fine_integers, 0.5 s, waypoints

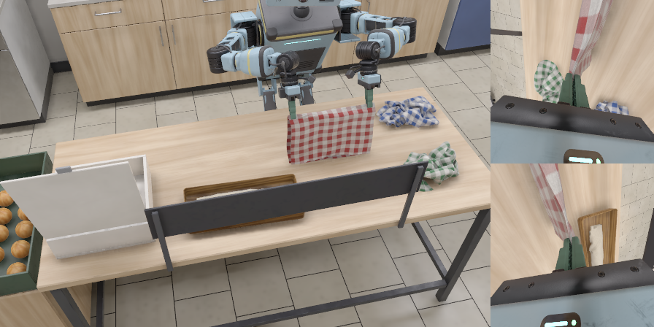R 641 -172 237, 43 1 -90, 90 -1 43, 3. L 640 138 234, 42 0 -91, -91 1 -42, 2. Base. Camera 1966 -582 1386, -69 11 -71, 19 98 -3
64068,-17247,23698,19845,19760,4599,250,63976,13775,23441,-19694,19852,-4343,245,0,0,0

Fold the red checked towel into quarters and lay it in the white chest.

59322,-17186,20627,20003,19915,4321,190,59230,13780,20380,-19874,20038,-4116,0,-1,10,0
